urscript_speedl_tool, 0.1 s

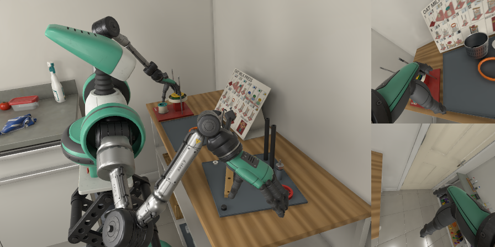R 126 490 558, -1 100 0, 92 0 -40, 96, tips 15 -12 123, 21 106 124, 4 106 125, -13 107 122, -28 104 102. L -134 635 1634, 1 100 1, -74 1 -67, 96, tips 15 13 122, 21 -107 124, 4 -108 125, -13 -108 121, -28 -105 102. Base. Camera 816, -4 44 90, 100 8 0

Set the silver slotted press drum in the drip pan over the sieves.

speedl(in_tool([0.000, 0.000, 0.000, 0.00, 0.00, 0.00]), a=5) # right
rq_move(0) # right
set_thumb([0.000, 0.000, 0.000]) # right
set_index([0.000, 0.000, 0.000]) # right
set_middle([0.000, 0.000, 0.000]) # right
set_ring([0.000, 0.000, 0.000]) # right
set_little([0.000, 0.000, 0.000]) # right
speedl(in_tool([0.053, -0.019, 0.009, 0.00, 0.00, 0.00]), a=5) # left
rq_move(0) # left
set_thumb([0.000, 0.000, 0.000]) # left
set_index([0.000, 0.000, 0.000]) # left
set_middle([0.000, 0.000, 0.000]) # left
set_ring([0.000, 0.000, 0.000]) # left
set_little([0.000, 0.000, 0.000]) # left
set_base([0.000, 0.000, 0.00])
